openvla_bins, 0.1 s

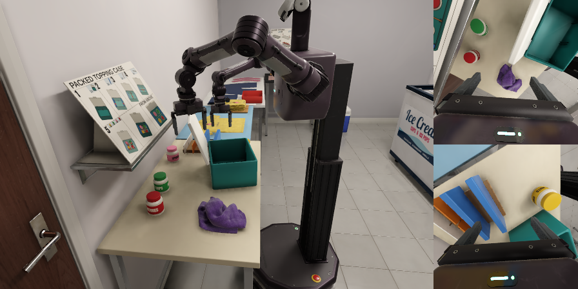R 28 -121 1588, 6 97 22, 87 5 -50, 110. L -108 -63 1067, 5 90 43, 94 -19 29, 110. Base. Camera 736, -5 -90 -43

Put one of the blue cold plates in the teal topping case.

124 127 128 135 116 126 255 128 128 128 128 128 128 255 128 128 128
